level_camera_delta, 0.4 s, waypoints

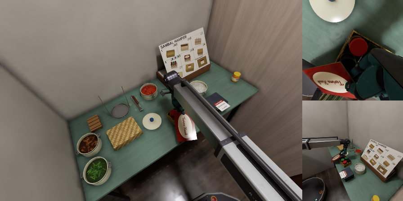R 116 713 465, 44 46 -77, -14 88 45, 0, tips 15 40 123, 23 54 121, 7 53 124, -8 28 64, -17 31 57. Base. Camera 847, -8 77 63, 99 11 0

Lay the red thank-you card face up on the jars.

R494498502503464492500t499516493i499494498m498491495r500500498l501500501 B500500500
